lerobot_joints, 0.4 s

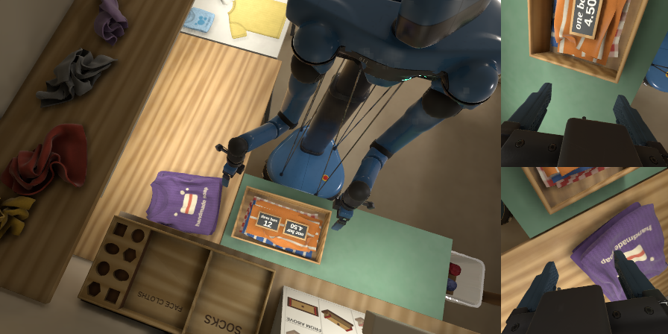R joints 32 -1 126 6 -105 -106, 420 -401 194, 33 -9 -94, 91 -23 34, 85. L joints -23 2 124 -8 -108 -70, 459 85 205, 34 0 -94, -94 -1 -34, 94. Torso joints 757. Base. Camera 672 -233 1398, -26 -8 -96, -29 96 0
{"right_j1.pos": 32.3, "right_j2.pos": -1.4, "right_j3.pos": 125.8, "right_j4.pos": 6.2, "right_j5.pos": -105.0, "right_j6.pos": -105.7, "right_grip.pos": 90, "left_j1.pos": -23.4, "left_j2.pos": 1.8, "left_j3.pos": 124.3, "left_j4.pos": -8.0, "left_j5.pos": -107.6, "left_j6.pos": -70.0, "left_grip.pos": 100, "t1.pos": 756.8, "forward.pos": 0.0, "left.pos": 0.0, "turn_left.pos": 0.0}

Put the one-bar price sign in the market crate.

{"right_j1.pos": 32.1, "right_j2.pos": -1.2, "right_j3.pos": 125.4, "right_j4.pos": 6.1, "right_j5.pos": -104.9, "right_j6.pos": -105.6, "right_grip.pos": 90, "left_j1.pos": -23.2, "left_j2.pos": 2.0, "left_j3.pos": 123.8, "left_j4.pos": -7.9, "left_j5.pos": -107.4, "left_j6.pos": -70.0, "left_grip.pos": 100, "t1.pos": 756.9, "forward.pos": -100.5, "left.pos": -0.2, "turn_left.pos": 0.0}
